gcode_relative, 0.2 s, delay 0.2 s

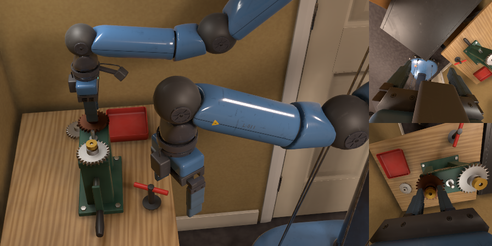R 595 -491 239, 0 0 -100, 51 86 0, 35. L 636 -46 390, 0 0 -100, 0 -100 0, 94. Base. Camera 987 454 1142, -43 -59 -69, -81 58 1

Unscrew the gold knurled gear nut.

T1 G91 G1 X0.0 Y0.0 Z0.0 A0.1 B0.0 C-25.1 S35.1
